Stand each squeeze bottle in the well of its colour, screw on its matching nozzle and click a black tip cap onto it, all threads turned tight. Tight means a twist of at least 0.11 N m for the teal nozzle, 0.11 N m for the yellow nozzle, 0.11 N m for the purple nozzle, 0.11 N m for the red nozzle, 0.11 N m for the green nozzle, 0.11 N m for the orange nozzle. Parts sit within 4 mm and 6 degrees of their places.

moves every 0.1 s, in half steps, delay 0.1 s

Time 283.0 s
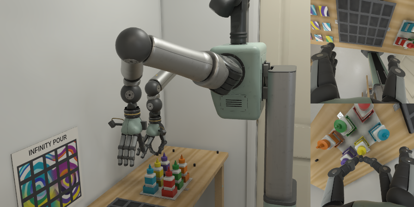C512 R498646661500600500414500449009t500483645i523591638m500509647r477590638e538540712 L479615565500600500538500592126t500576645i523426647m500426647r477426647e488511498

R500504500
R500508500
R500510500
R501512502500500503500
R503510500
R503508500
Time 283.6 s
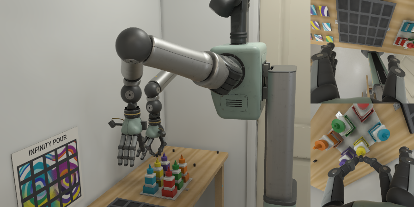C512 R498649661499600500414499449009t500483645i523591638m500509647r477590638e538542712 L479615565500600500538500592126t500576645i523426647m500426647r477426647e488511498

R501508502
R503510500
R502508499
R503506500
hold
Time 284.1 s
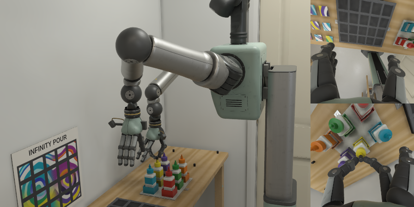C512 R498652661499600500414499449009t500483645i523591638m500509647r477590638e538543711 L479615565500600500538500592126t500576645i523426647m500426647r477426647e488511498

R503500500
hold
hold
hold
Rt500502500m500497499
R503498500500502500500t500499500m500499500
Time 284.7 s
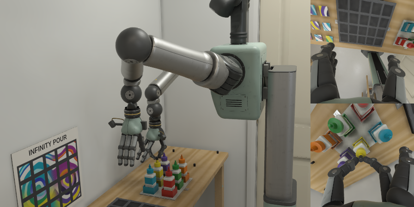C512 R498652661499600500414499449009t500483645i523591638m500509647r477590638e538543711 L479615565500600500538500592126t500576645i523426647m500426647r477426647e488511498

Rm500501500
R503500500500498500500
R503498500t500499500m500501500
R503496500m500502500
R501490502t500495500i500501499m500506500r500501500
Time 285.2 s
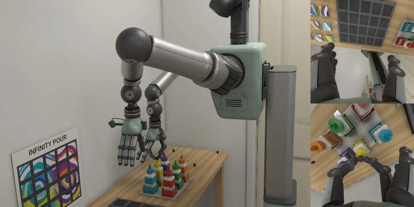C512 R498652661499600500414499448012t500481645i523591638m500511647r477590638e537543711 L479615565500600500538500592126t500576645i523426647m500426647r477426647e488511498

R503482500t500492500i500506496m500511500r500506496
R503478500t500493500i500509493r500508495
R500478500t500497500i500509493r500509494
R490484495r500507495
R482490489t500502499m500501499r500504497
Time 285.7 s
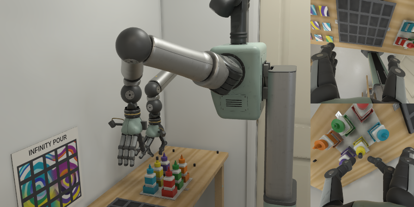C512 R497647661499600500414499448029t500474645i523598633m500521647r477601631e537541711 L479615565500600500538500592126t500576645i523426647m500426647r477426647e488511498

R481498487i500504496
R487502488500500497500
R493502492t500501500i500504496r500502498
R499500498i500502498r500502498
hold
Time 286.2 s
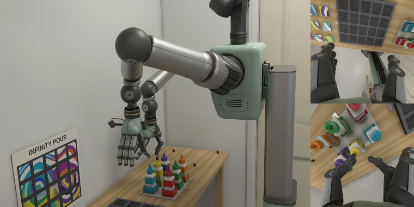C512 R493647658501600500414501448028t500476645i523598633m500522646r477601631e534541708 L479615565500600500538500592126t500576645i523426647m500426647r477426647e488511498

hold
Ri500505495
hold
hold
R503502500
R504506502
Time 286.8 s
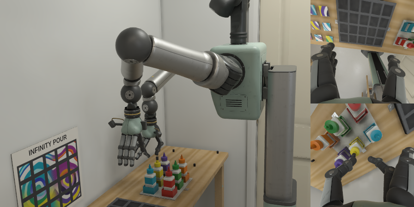C512 R493648658500600500414500449028t500476645i523598633m500522646r477601631e534542708 L479615565500600500538500592126t500576645i523426647m500426647r477426647e488511498

R504508502
R504510502e496500495
R503510500
R503512500
R503516500
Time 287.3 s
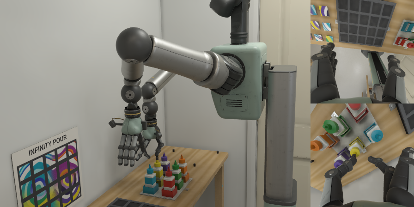C512 R493649658501600501414501449027t500477644i523598633m500522646r477601631e534541707 L479614564500600500538500592126t500576645i523426647m500426647r477426647e488511498

R503518500498500501500t500499501
R503522500
R503524500
Rt500498502
hold
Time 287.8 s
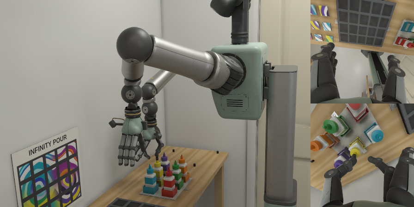C512 R493650658501600501414502449027t500477643i523598633m500522646r477601631e533542706 L480614564500600500538500592126t500576645i523426647m500426647r477426647e488511498

Rt500498503
hold
hold
R504512502t500498503
R504502502
